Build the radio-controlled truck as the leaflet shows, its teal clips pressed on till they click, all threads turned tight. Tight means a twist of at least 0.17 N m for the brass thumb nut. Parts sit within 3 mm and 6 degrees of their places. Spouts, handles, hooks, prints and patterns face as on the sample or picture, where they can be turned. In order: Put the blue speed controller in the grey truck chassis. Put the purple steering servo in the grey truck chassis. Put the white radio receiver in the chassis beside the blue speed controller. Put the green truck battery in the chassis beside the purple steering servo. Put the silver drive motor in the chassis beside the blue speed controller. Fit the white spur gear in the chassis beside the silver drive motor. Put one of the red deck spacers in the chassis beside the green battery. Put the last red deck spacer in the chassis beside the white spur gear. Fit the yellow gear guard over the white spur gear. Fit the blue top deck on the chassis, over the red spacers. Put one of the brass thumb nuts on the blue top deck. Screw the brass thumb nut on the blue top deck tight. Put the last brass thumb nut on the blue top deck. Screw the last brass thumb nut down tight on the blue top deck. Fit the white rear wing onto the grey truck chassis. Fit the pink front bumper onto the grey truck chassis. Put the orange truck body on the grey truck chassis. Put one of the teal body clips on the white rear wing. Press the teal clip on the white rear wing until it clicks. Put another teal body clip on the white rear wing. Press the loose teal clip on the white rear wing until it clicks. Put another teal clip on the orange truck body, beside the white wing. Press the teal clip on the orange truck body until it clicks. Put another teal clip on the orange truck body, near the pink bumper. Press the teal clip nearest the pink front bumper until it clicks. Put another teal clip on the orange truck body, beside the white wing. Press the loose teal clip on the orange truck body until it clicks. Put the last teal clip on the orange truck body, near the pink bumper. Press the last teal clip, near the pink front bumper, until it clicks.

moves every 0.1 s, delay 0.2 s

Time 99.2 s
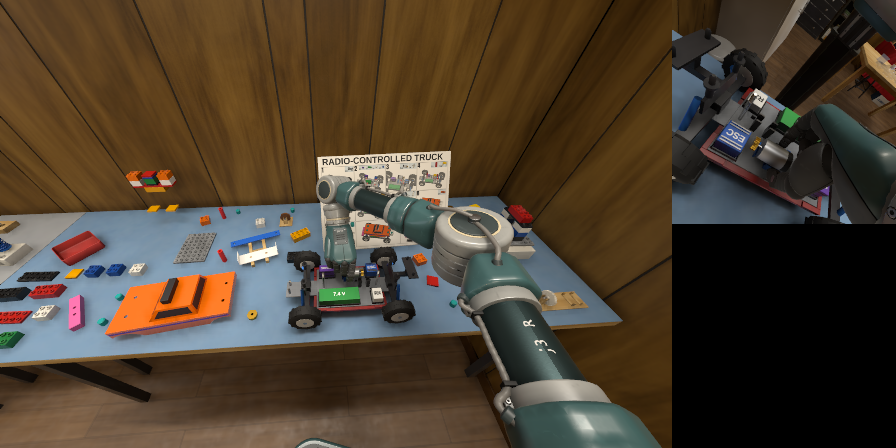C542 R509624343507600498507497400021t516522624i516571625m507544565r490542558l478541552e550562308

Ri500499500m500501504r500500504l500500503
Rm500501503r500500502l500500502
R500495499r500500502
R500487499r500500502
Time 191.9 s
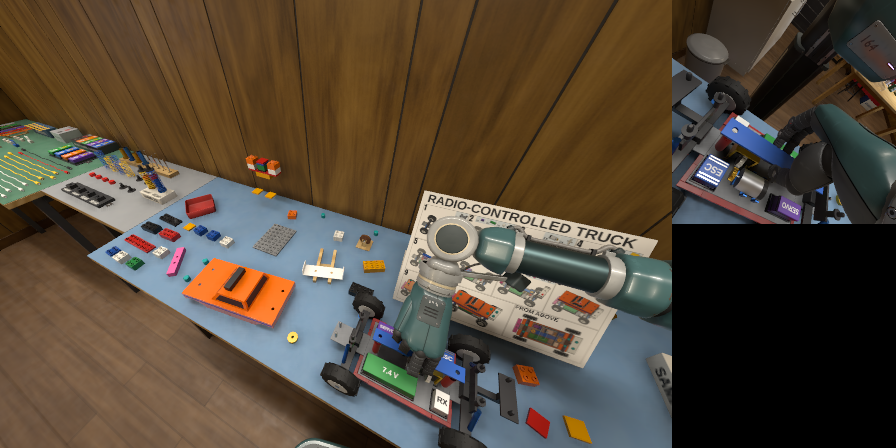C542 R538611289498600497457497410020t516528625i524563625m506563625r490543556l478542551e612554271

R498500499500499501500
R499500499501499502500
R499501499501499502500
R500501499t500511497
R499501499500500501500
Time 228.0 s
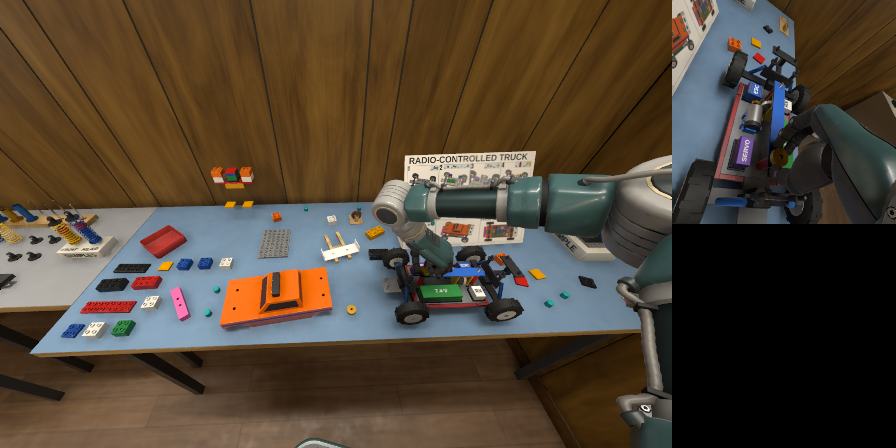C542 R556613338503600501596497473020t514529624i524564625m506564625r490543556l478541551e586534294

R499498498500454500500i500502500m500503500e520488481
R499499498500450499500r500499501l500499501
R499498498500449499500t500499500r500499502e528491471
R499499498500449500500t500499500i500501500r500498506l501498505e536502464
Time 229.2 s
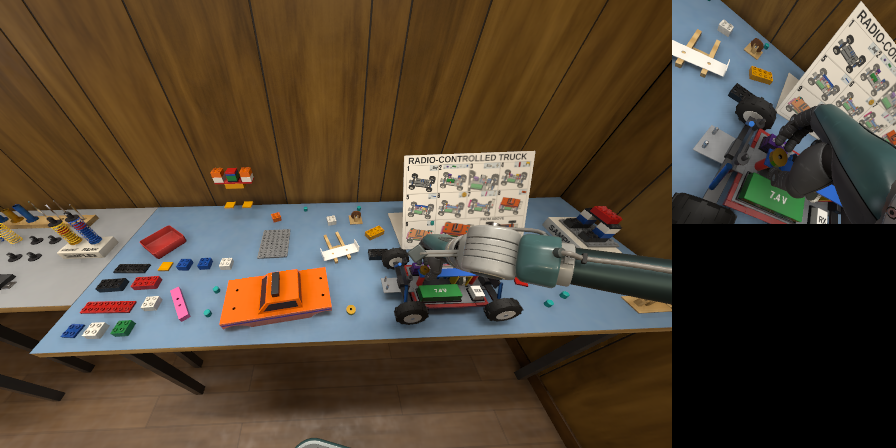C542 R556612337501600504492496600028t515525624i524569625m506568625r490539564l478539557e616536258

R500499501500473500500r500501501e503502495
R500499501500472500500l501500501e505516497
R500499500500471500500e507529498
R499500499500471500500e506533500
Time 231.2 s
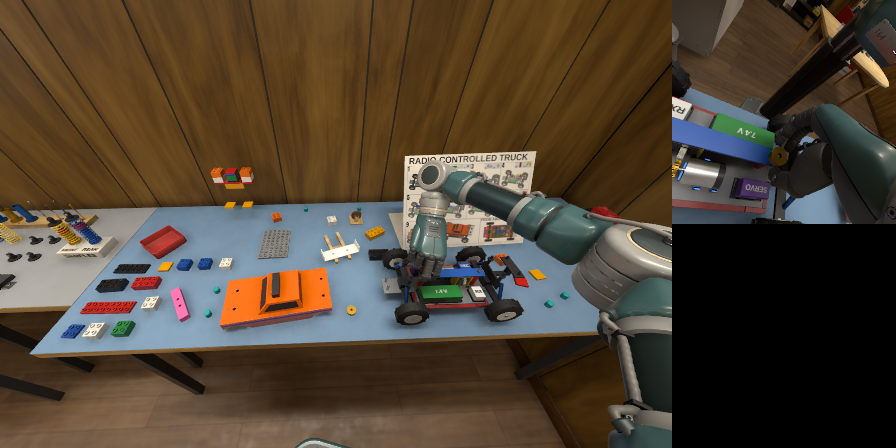C542 R556613337499600497481497402028t515525624i524569625m506568625r490540566l479539559e592555292

hold
Rt500504500i500497500m501496500
R499500499500501500500t500505500i500496500m501495500
R499500499500502500500i500496500m500495500
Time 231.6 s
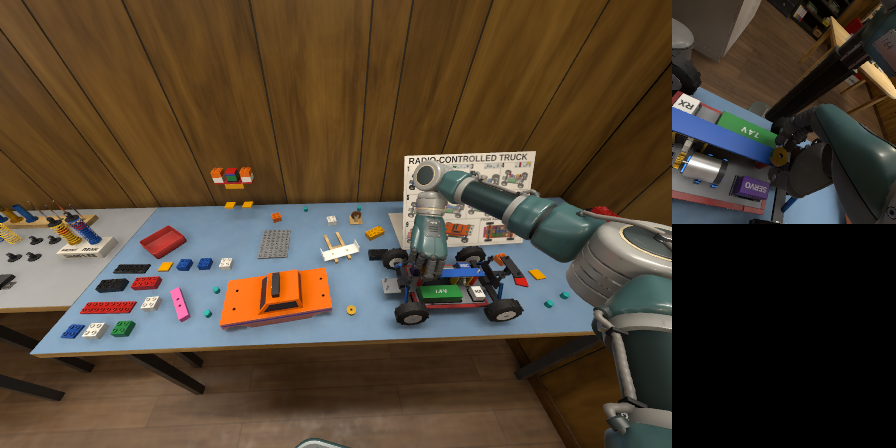C542 R556613337499600497486497401028t515525624i524569625m506568625r490540566l479539559e591555293

Rt500504500i500496500m500495500
R499499499501502500500t500504500i500501500m499500500
R499499499500504500500t501500500i499500500m500499499
R499500499500512500500t501506498i499497499m500496498r500500499l500500499
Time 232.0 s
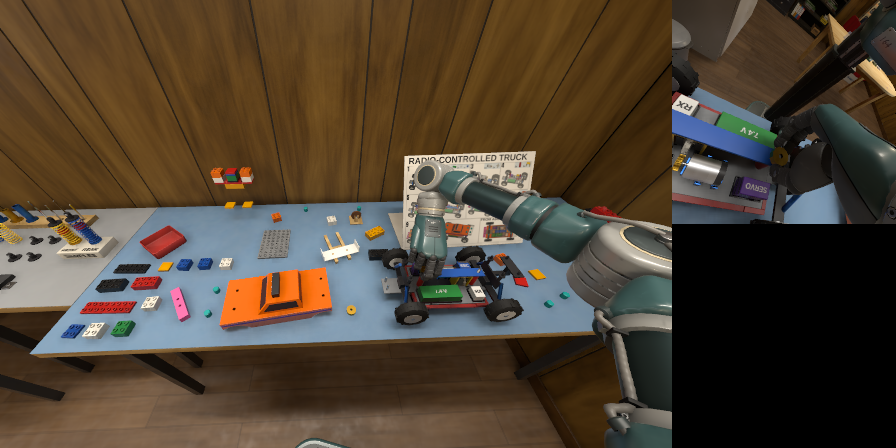C542 R556613337499600497484497401019t515530624i524565625m506564626r490540566l479539559e591555293

R499500499500523500500t502512496i499493498m500492497r500500497l500500497
R499500498500536500500t502516495i499491498m500491497
R499500498500546500500i499492498r500500497
R500499498500551500500t502516495r500500497l501501498
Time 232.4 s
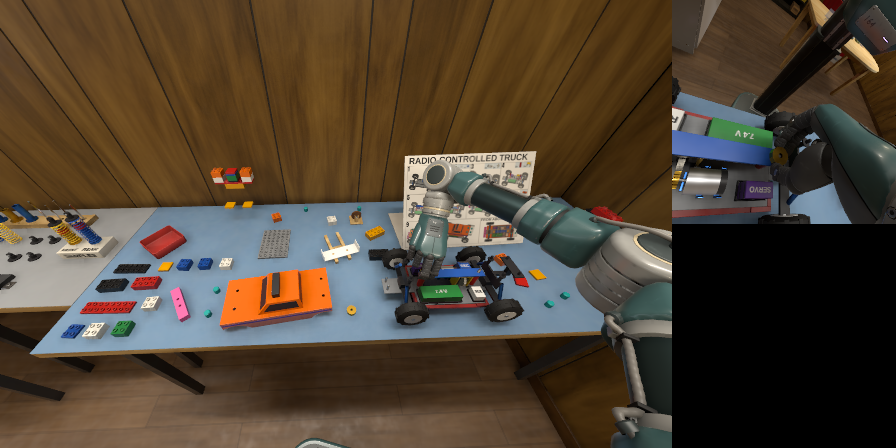C542 R556613337498600497461497408017t515532624i523564625m506563625r490540564l479540557e594556291

R499499498500552500500l501501498
R499500498500551500500r500500497l501501498
R499500498501551500500r500500497l500500498
R499500498501552500500
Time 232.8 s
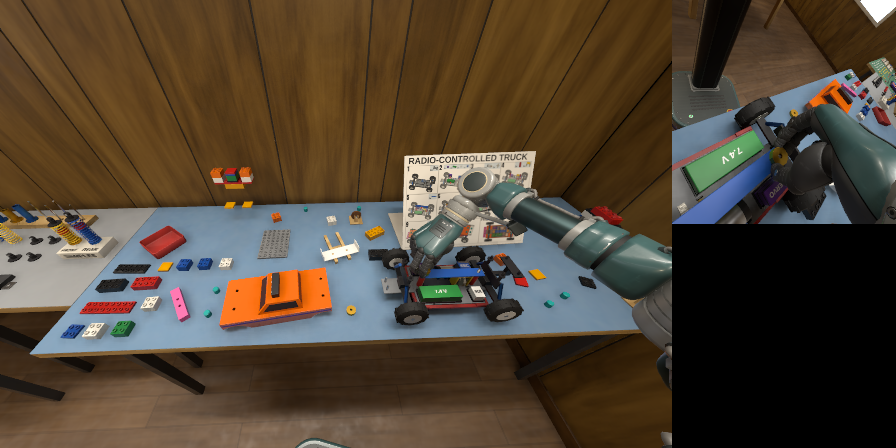C542 R556613337497600499410497456016t514531624i523563625m507562625r490540561l479540555e606559279

R498500498501552501500t503516495r500501497l500500498
R498500498500550501500
R498500498500547500500
R497500498500541500500t504516495r499501499l500501499
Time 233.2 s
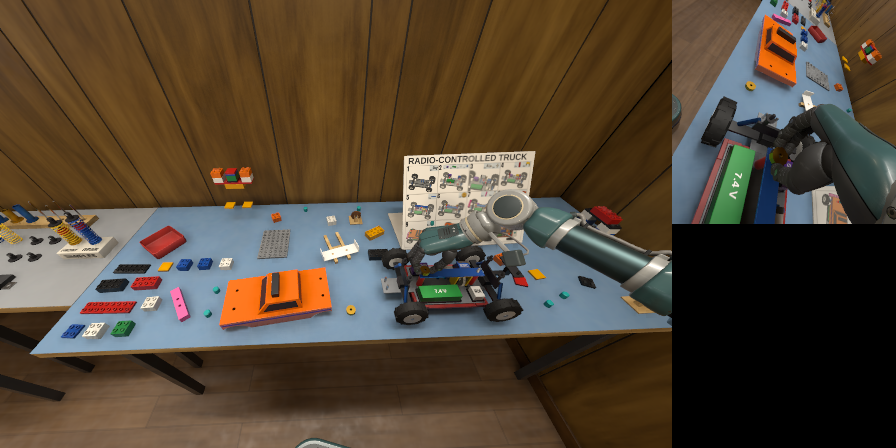C542 R557613338497600501404497528016t514532624i523563625m507562625r490541558l479540553e617559262

R497500498501535500500
R497500498501530500500
R497500498500529499500m499493497r500502499
R497500499500531499500
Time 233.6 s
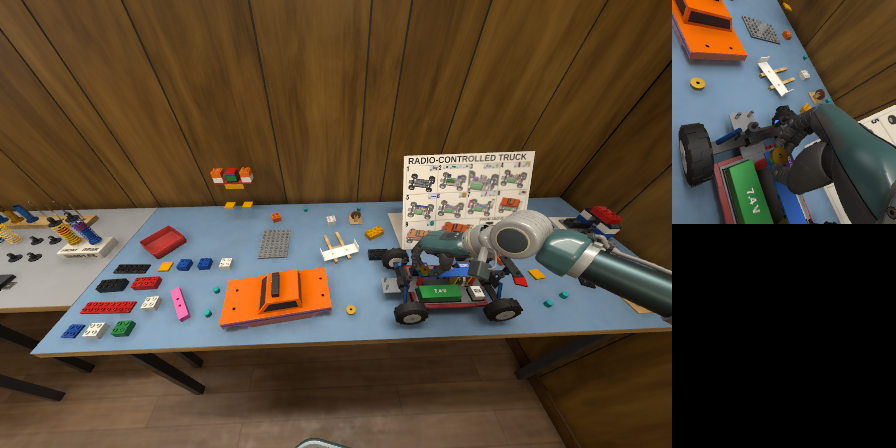C542 R557613337498600503434496575016t514532624i523563625m507562625r490542556l478541551e621557253

R497500499500533499500
R497500499501535500500
R497500500501541500500
R497500500500546499500
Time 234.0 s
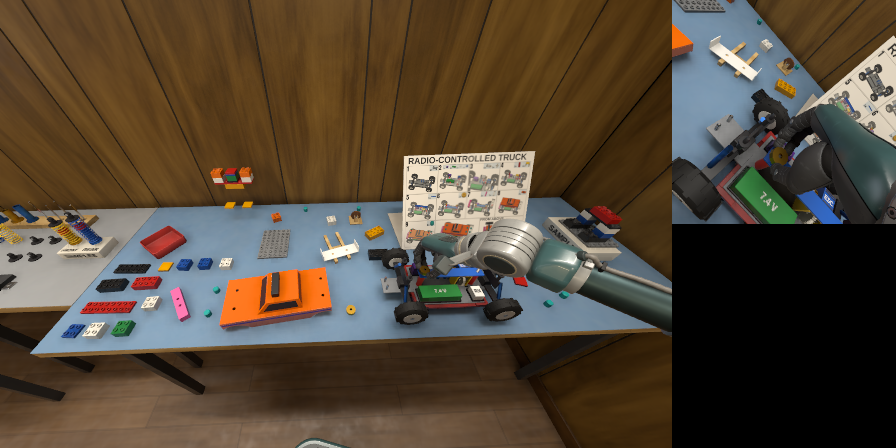C542 R557614337499600503473497596016t514532624i523563625m506562625r490543556l478542551e621556252

R497500500500550499500
R497500501500551499500
R497500501500552499500
R497499501500552499500
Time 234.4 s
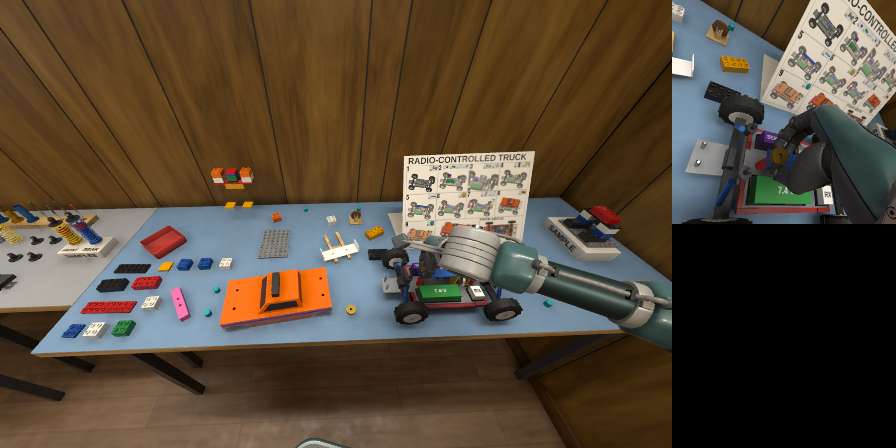C542 R557614337501600503538497592016t514532624i523563625m506562625r490543556l478542551e616559263

R498499501500552499500
R498499501500551499500
R498500501500551499500
R498499501499549498500
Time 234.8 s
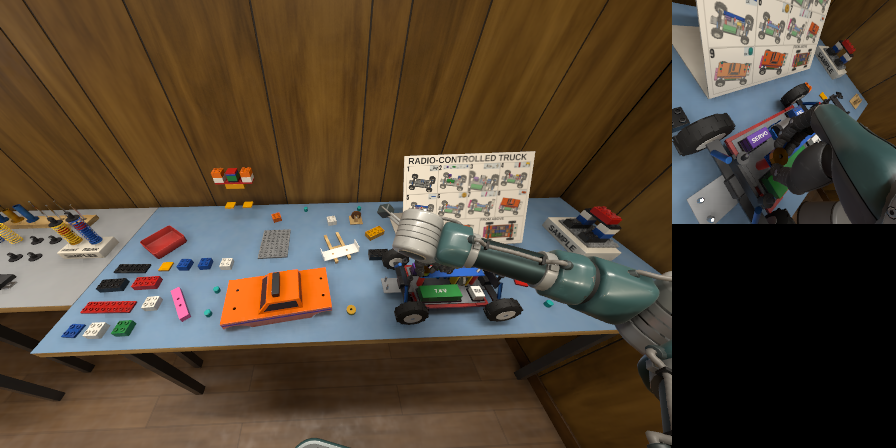C542 R556614337502600502590498543016t514531624i523563625m506562625r490543556l478542551e604564281

R498499501499542499500e458411525
R499499501500531499500e462420516
R500498500501520499500
R500499501
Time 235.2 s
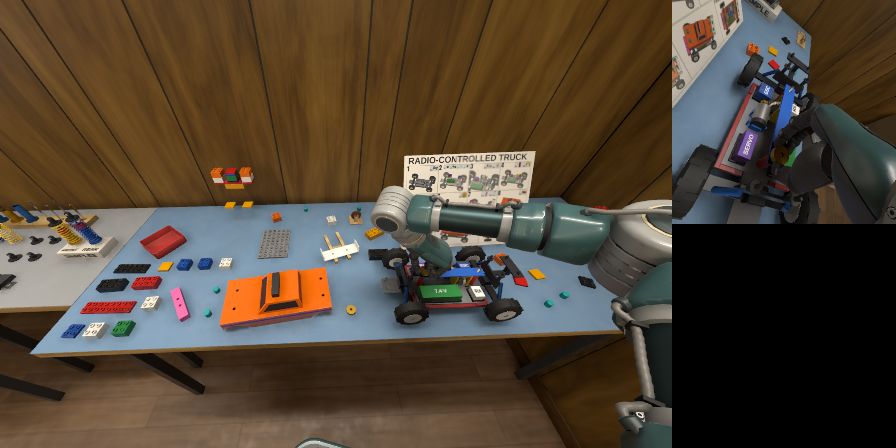C542 R555613337503600500599497484016t514533624i524565625m506563625r490543556l478542551e591547292

Rt504514495i499491497
R500499500500500500500
Rt503511497i499494498m500494498
R499499501500499500500t501504499i500499500m500499500
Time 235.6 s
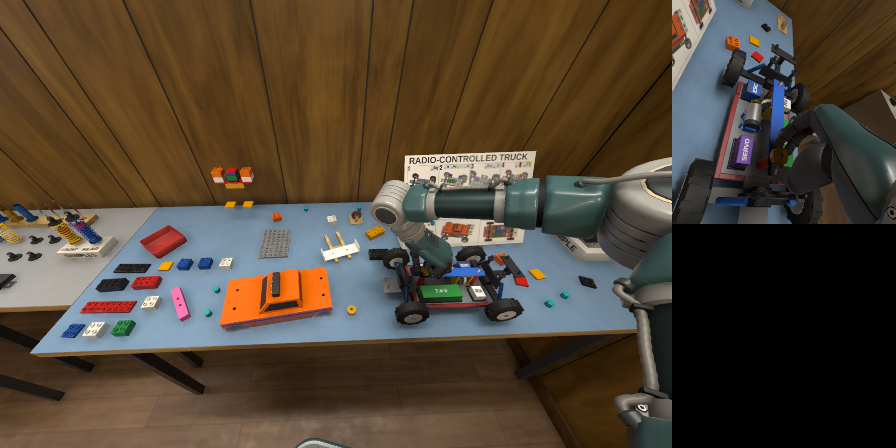C542 R556613337503600500596497471016t514532624i524564625m506562625r490543556l478542551e586535294

Rt500501500i500501500m500501500
R499499500500498500500t500499500i500502500m500502500
R499499500500495500500t500499500i500502500m500502500
R500499500500485499500t501498500i500503500m500503500e503493496
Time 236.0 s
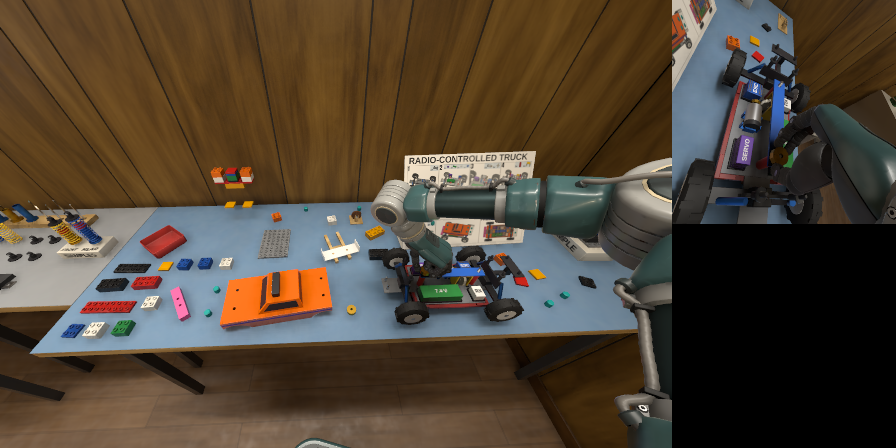C542 R556613337503600500596497471019t513531624i524565625m506564625r490543556l478542551e586535294

R500499499500473499500t501497500i500503500m500504500
R499498498500460500500t501497500i500501500
R499498498500450500500t500497500e523488478
R500498498500446500500t500498500r500499502l500499504
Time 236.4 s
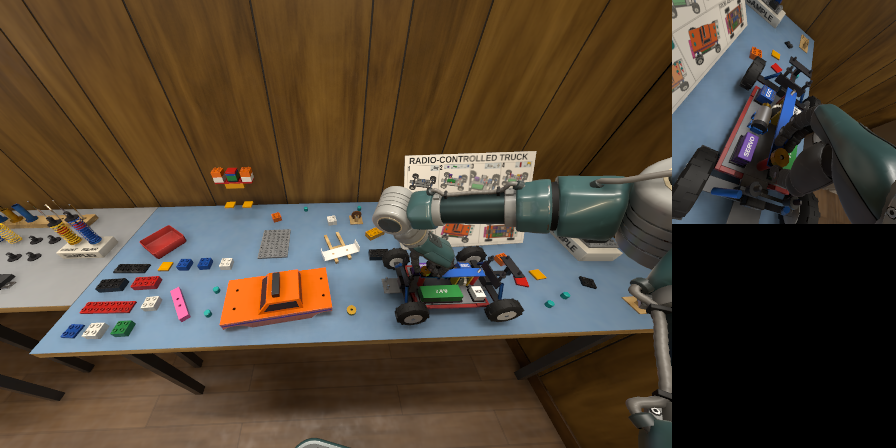C542 R556613337503600501600497499025t514528624i524568625m506568625r490543556l478542551e587533292

R499498498500445500500t501498500i500501500r500498506l500499503
R498498498500445500500r500498504l501498506e541508459
R499498499501445500500r500498506l501499504e543516453
R500499499501445500500r500499505l500500503e542524449
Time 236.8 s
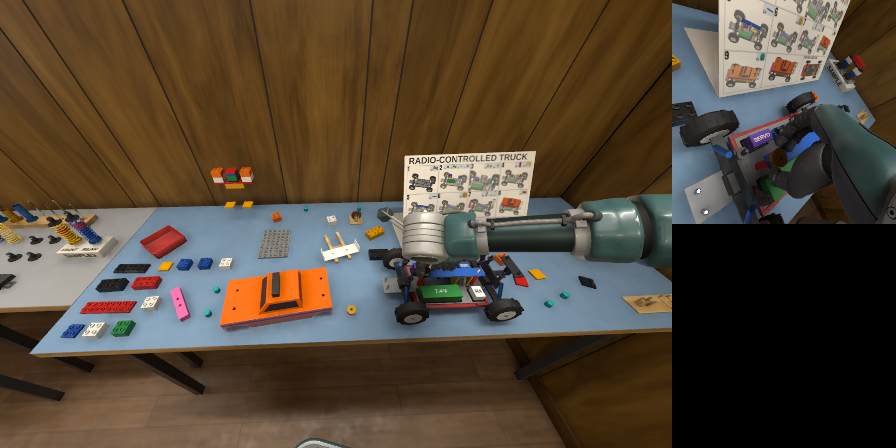C542 R556612337503600502572496569028t514525624i524568625m506569625r490541560l478540554e599529281

R500500499501447500500l500500502
R500500499500453500500r500500502
R500499500500458501500r500500501
R499500500500462501500r500500501l501500501e505494484
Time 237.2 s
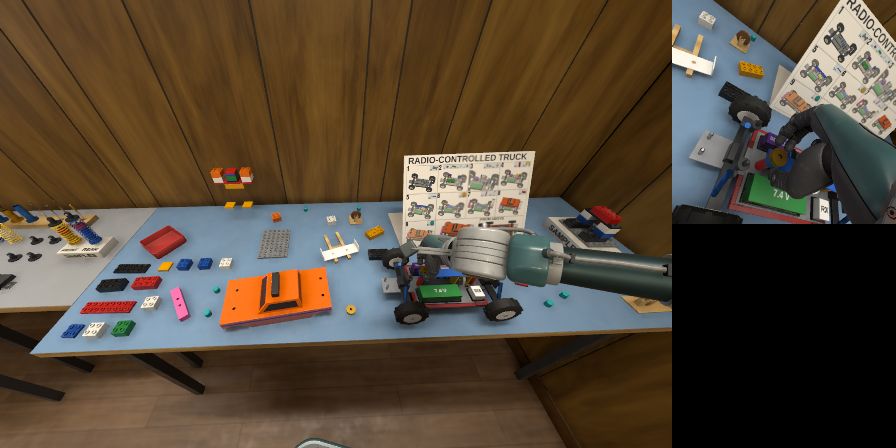C542 R556612337501600504503496600029t515525624i524569625m506569625r490540565l478540558e614536262

R500500500500467501500
R500499501500471500500e503503495
R500499501501473500500e506519496
R500499500501472500500e506529499
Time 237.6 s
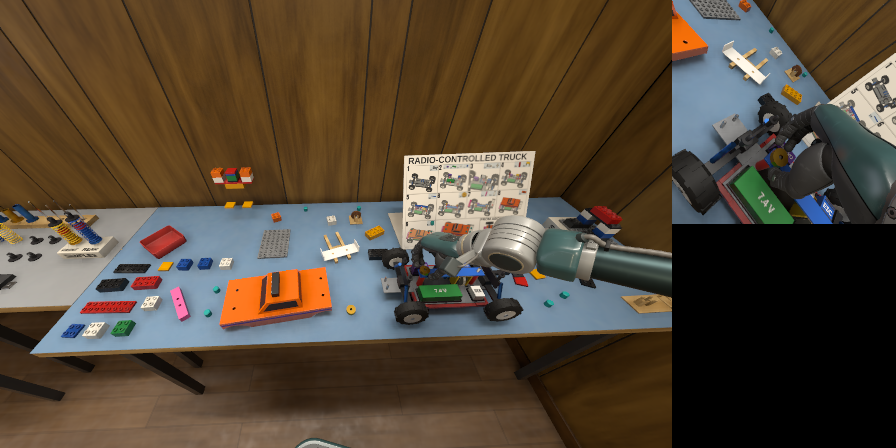C542 R557612337499600503454497589029t515525624i524569625m506569625r490540566l479539559e617535255

R499499499500468500500e505533502
R499499499500464500500e501537509
R499500500500460500500e496534517
R499500500500454500500
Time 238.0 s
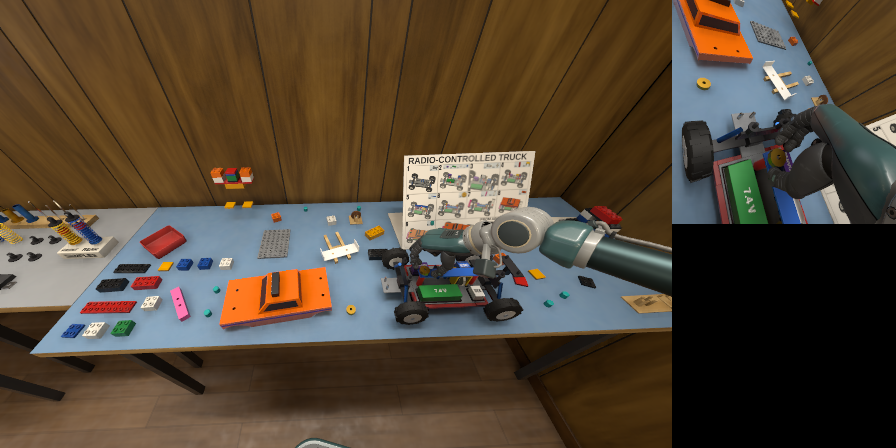C542 R557612338498600503421497562029t515525624i524569625m506569625r490540566l479539560e619544255

R498500500500448500500
R498500500500445500500
R498500500500444500500e470505547
R498501499500444500500
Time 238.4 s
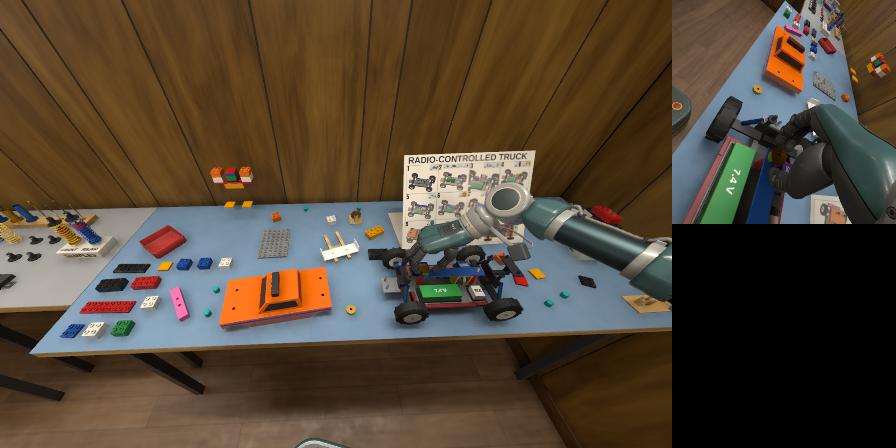C542 R557612338497600500400497499029t515525624i524569625m506569625r490540566l479539560e615555265

R498500499501444499500e465495543
R499501500501444499500
R499500501501447498500e464492534
R499501500500456498500e472492524
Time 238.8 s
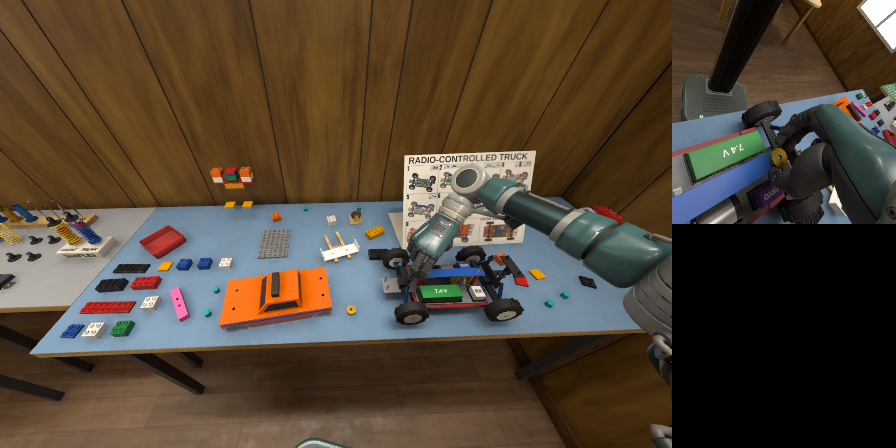C542 R556613337496600499431496428029t515525624i524569625m506569625r490540566l479539560e603556282

R499500500500468498500e479486516
R500499499500483498500
R500499499
hold
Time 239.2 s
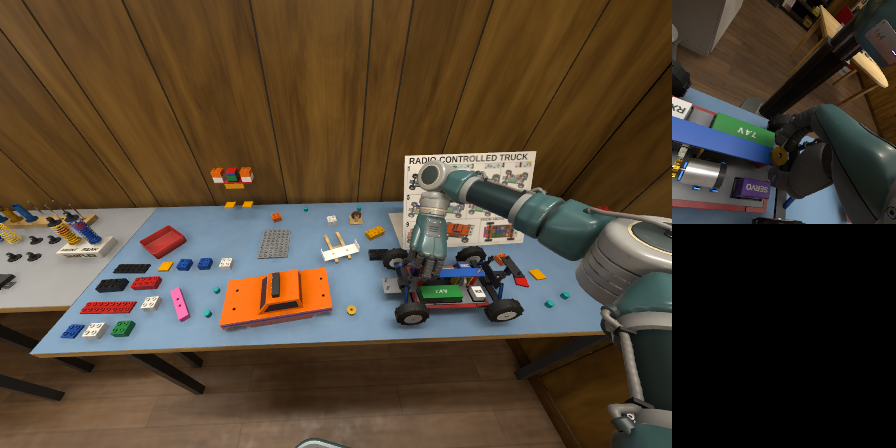C542 R556613337498600497481497402029t515525624i524569625m506569625r490540566l479539560e592553292

hold
hold
R498500499500501500500m500499500
R499500499500502500500t500504500i500496500m500495500
hold
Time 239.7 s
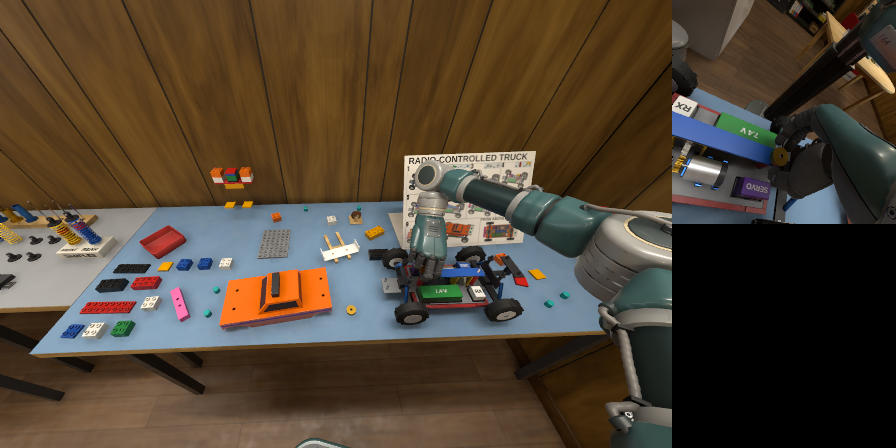C542 R556613337499600497482497402029t515525624i524569625m506569625r490540566l479539560e591551293

R499499499500502500500i500496500m500495500
Rt500503500i500496500m500495500
R499499499501504500500t500503500i500496500m500495499
R499500499501513500500t500503500i500501500m500499499
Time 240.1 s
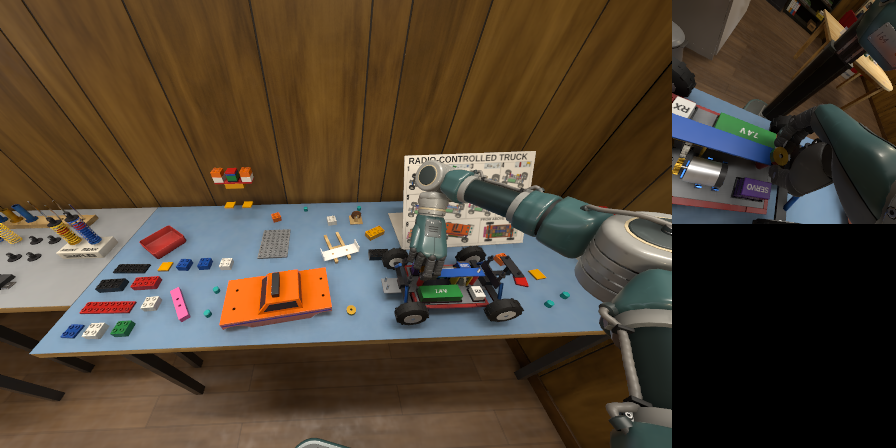C542 R556613337499600497480497402021t515529624i524566625m506564626r490540566l479539560e591552293

R499500499500525500500i499498500m500497499e512501490
R500500499500539500500t501508498i499495499m500494498r500500498l500500498
R500500499500549500500t502514496i499492498m500491497r500500497e529502473
R500500498500554500500t503516495i499492497m500491496l500500497
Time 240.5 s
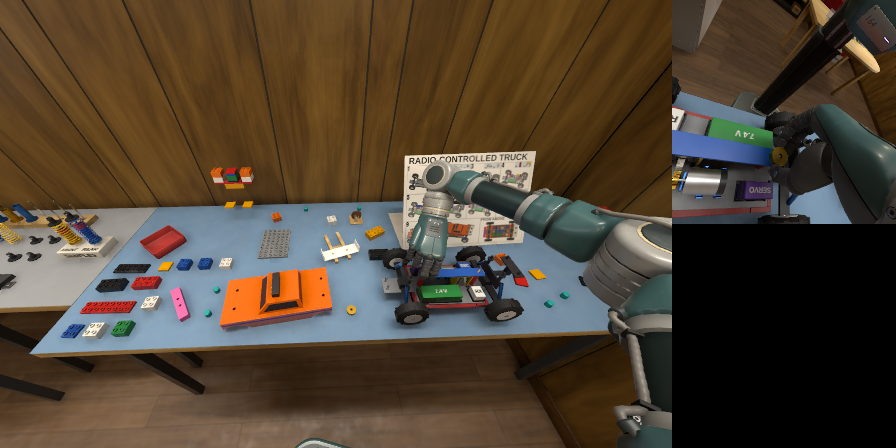C542 R556613337498600498462497408019t514530624i524565625m506563625r490540566l479539560e594552291

R500499498500556500500t503517495i499491497m500491496r500500497e534500462
R500499498500556501500r500500497l501500498
R499499497500556501500r500500497l501501498e530493455
R499500497500555500500m499491497r500500497l501501498
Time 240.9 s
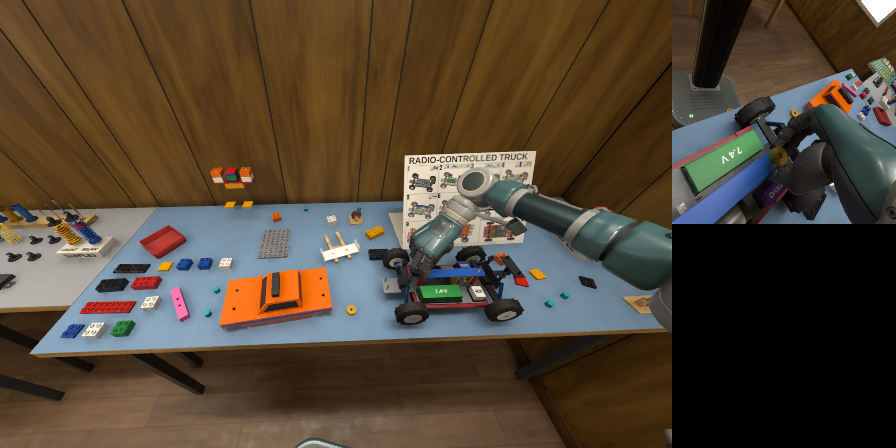C542 R556613337498600499410498457016t514531624i524563625m506561625r490540563l479540557e607552278

R499499497501554500500l500500498
R498499498501547500500t504516495r500501497l500500498e512484471
R498500498501538500500
R497500499500533500500l500501498e502478488
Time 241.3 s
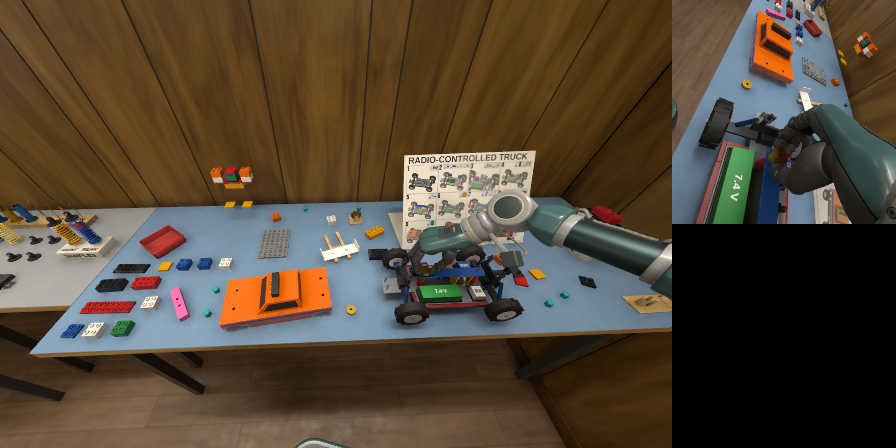C542 R557613338498600501406497533016t514531624i524563625m506561625r490540560l479540554e617549260

R497500498500532500500
R497500498500530500500t503517495m500492497r499501499e500489495
R497500498500529500500e504506494
R497500498501529500500
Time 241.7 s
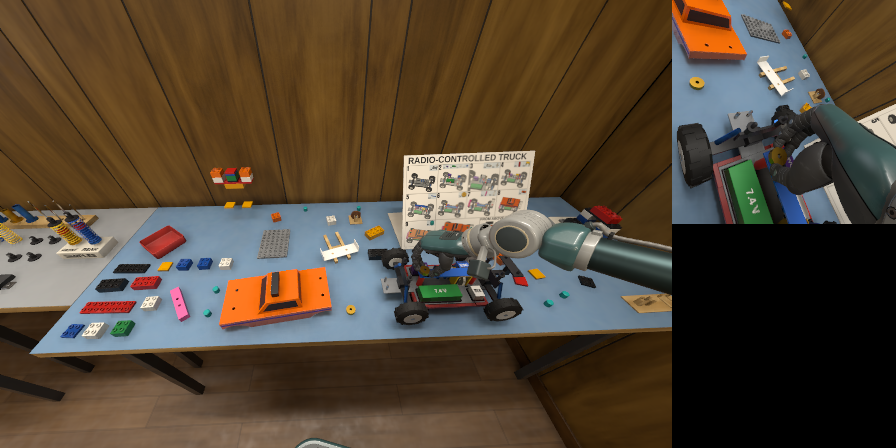C542 R557613338498600503434497575016t515531624i524562625m506560625r491541557l479541552e618540255

R497500498501533500500r500501499l500501499
R496500499500538499500
R496500500500542499500
R496500500501547500500
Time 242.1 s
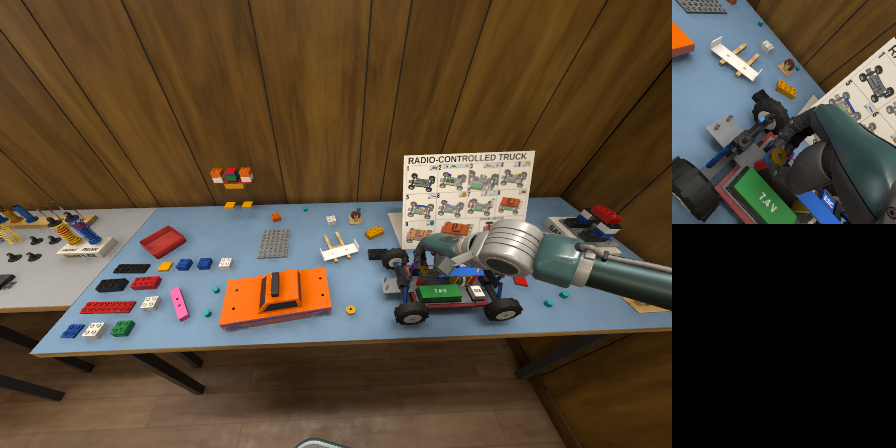C542 R557613337499600504472496596016t514531624i524562625m506560626r490542557l478541551e619542254

R497500500501552500500e478501542
R497500501500555499500
R496500501500556499500e465499550
R497499501500556499500t505518494i499493498r500501500e464503545
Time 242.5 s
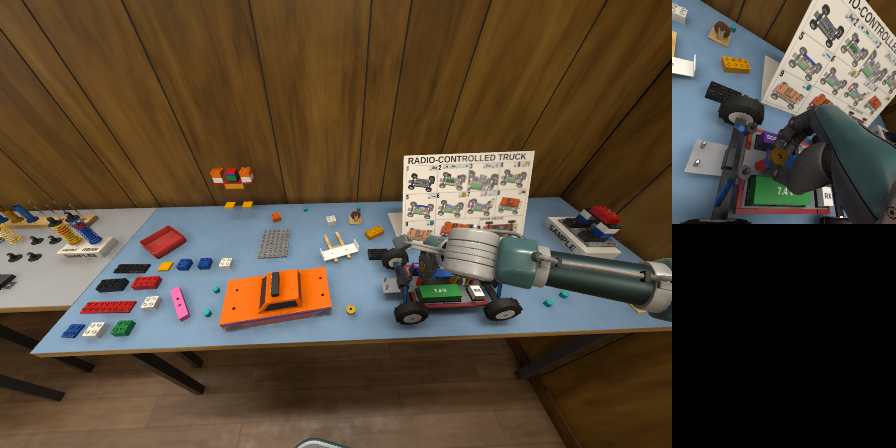C542 R557614338500600504537496593016t514531624i524562625m506560626r490542556l478542551e613544267

R497499502500555499500e464501539
R497500502500555499500e462489534
R497499501500553499500e459475529
R498499502500545499500e467476520
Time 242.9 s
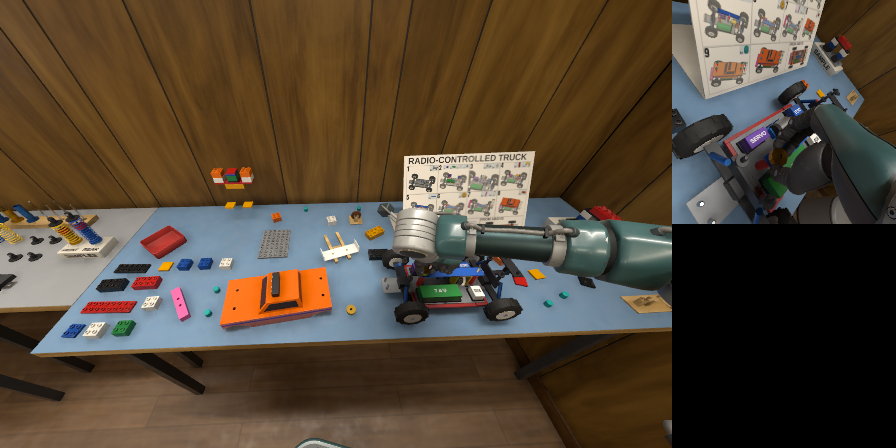C542 R556614337502600502592497539016t514531624i524562625m506560626r490543556l478542551e600544285

R498499502500533499500e475482513
R499499501500518500500
R499499501500507500500
hold
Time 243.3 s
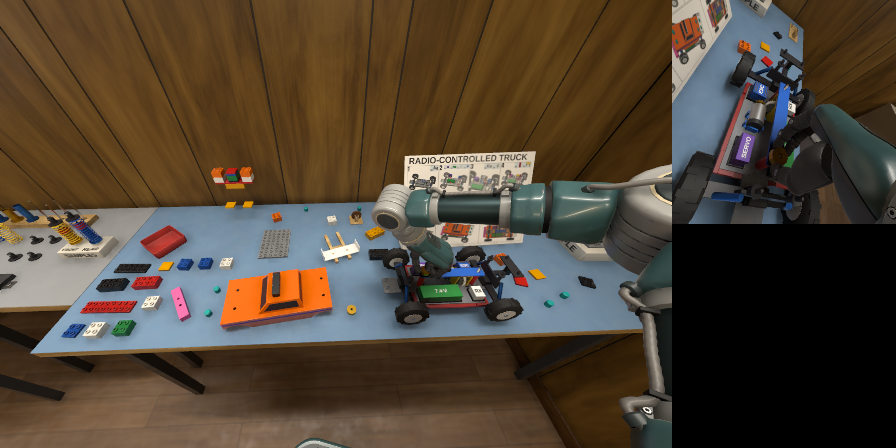C542 R556613337503600500597497477016t514531624i524563625m506561626r490543556l478542551e587535294

Rt506517495
Rt504512496i499494498m500493497
Rt501503499i500498499m500498499
R499499502501498499500t499499500i500501500m500501500
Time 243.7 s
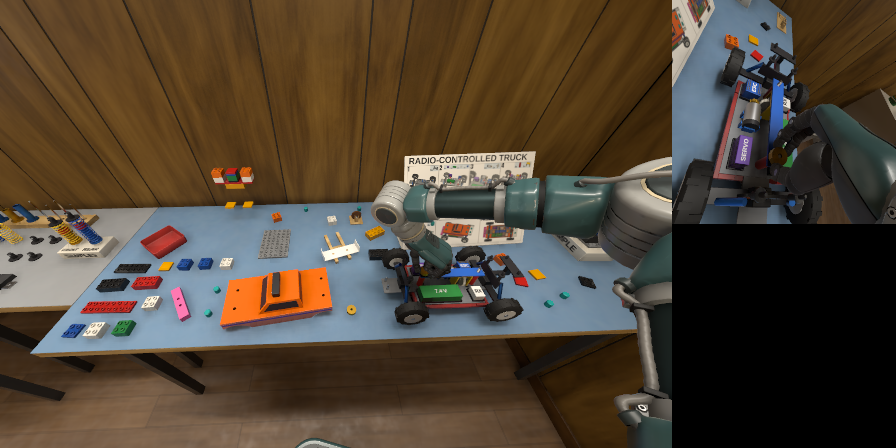C542 R556613337503600499596497471016t515531624i524563625m506561626r490543556l478542551e586535294

Rt500499500i500501500m500502500
R499499501500495500500t500499500i500502500m500502500
R499499500500485500500t501498500i500503500m500502500e503494496
R499499499500473500500t501495500i500505500m500506499r500499502l500499501
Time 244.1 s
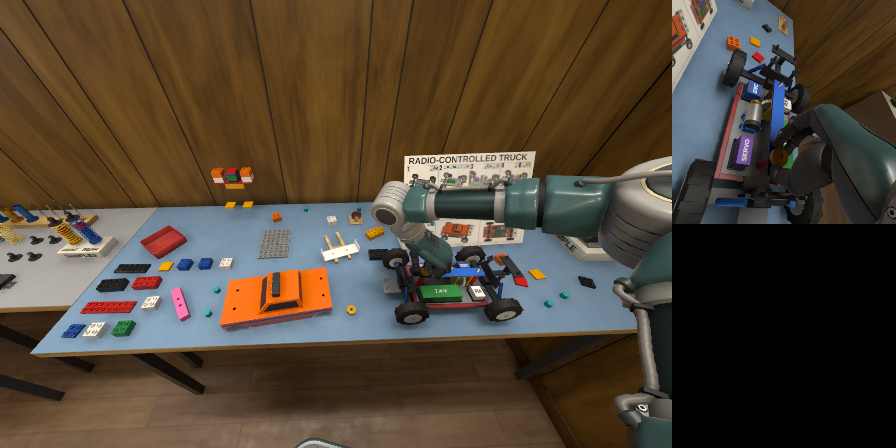C542 R556613337503600500596497472019t514529624i524564625m506563626r490543556l478542551e585535294

R499498498500460500500t501495500i500503500m500506499r500497503l500498504
R499498498500451500500t500497500m500505499r500498506l501497504e522488479
R499498498501446499500i499500500m500501500r500500504l501498505
R499498498501445500500m500499500r500500503l500500503
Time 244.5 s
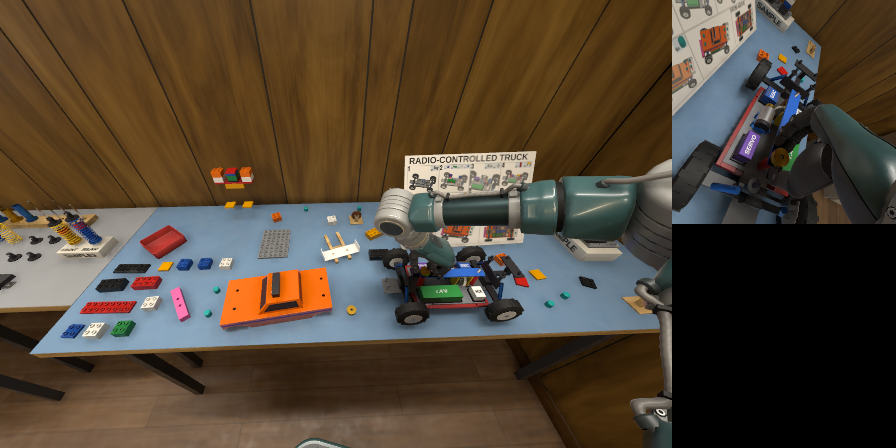C542 R556613337503600501600497507029t515525624i524569625m506569625r490542558l478541552e589532290

R499498498500445500500r500500502l500500503e541509459
R499498499500446500500t500501500r500500502e545521453
R500499499500446500500r500500502
R501500499500447500500r500500502l501500502
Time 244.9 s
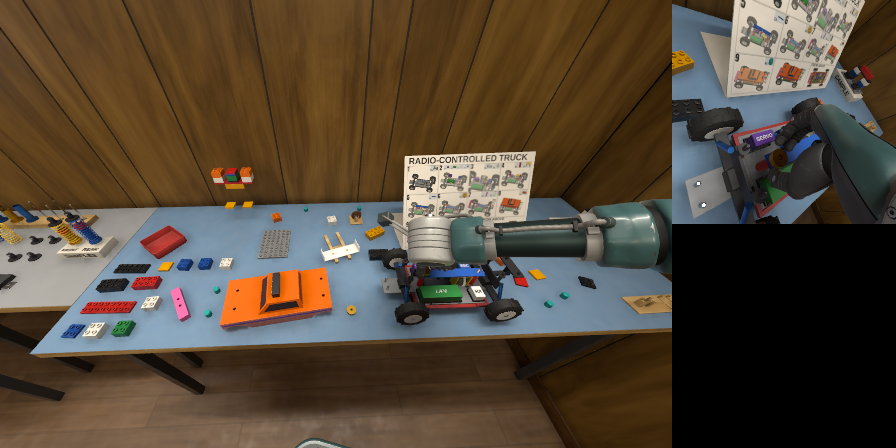C542 R556613337502600503565496576030t515524624i523569625m506569625r490541562l478539557e603530277

R500499500501452500500r500500502
R499500500500458501500
R499500500500462501500r500499501e506496484
R500499500500467501500
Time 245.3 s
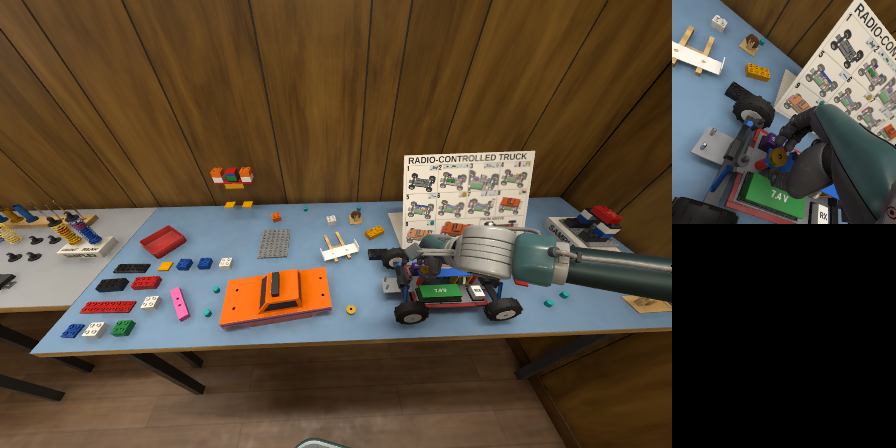C542 R556612337501600504497496600029t515525624i523569625m506569625r490541565l479539559e616536260

R500498501501471501500e503503494
R500499500501473500500e505517496
R500500500500472500500
R500500499500469500500
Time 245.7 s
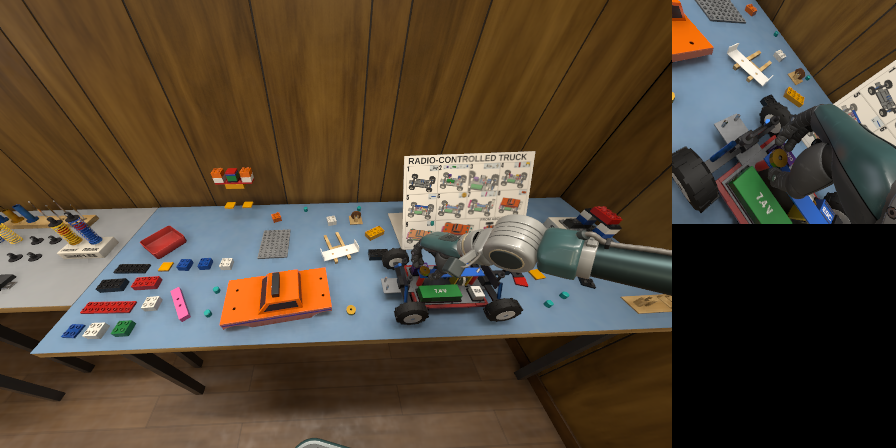C542 R557612338499600503450497587029t515525624i523569625m506569625r490540566l479539560e618535255

R499500499500467500500
R498499499500465500500
R498499499500458500500
R498500500501450500500e485514534
